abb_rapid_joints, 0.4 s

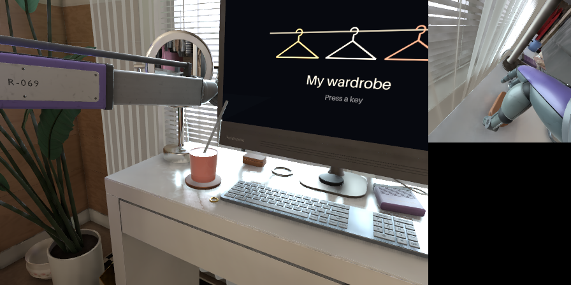R joints 62 84 236 -37 -60 81, 352 -763 43, 12 -18 -98, -61 -79 7, 55, tips 15 -4 122, 16 97 120, 6 36 86, -9 31 79, -18 33 71. Torso joints 591. Camera -445 -394 335, 92 -25 -30, -26 -97 2
MoveAbsJ [62.2,83.6,236.3,-37.3,-59.7,81.3], vmax, fine, tool0;
g_MoveTo 55.3;
Set_thumb [15.5,-3.6,122.1];
Set_index [15.6,97.4,120.1];
Set_middle [6.5,36.0,86.5];
Set_ring [-8.6,31.0,78.6];
Set_little [-18.5,32.6,70.5];
Set_torso [591.1];

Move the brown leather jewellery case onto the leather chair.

MoveAbsJ [62.3,84.5,234.6,-37.5,-67.7,86.2], vmax, fine, tool0;
Set_thumb [15.5,-3.4,122.6];
Set_index [15.7,97.5,120.1];
Set_middle [6.4,36.1,85.8];
Set_ring [-8.6,30.9,78.3];
Set_little [-18.1,32.8,70.8];
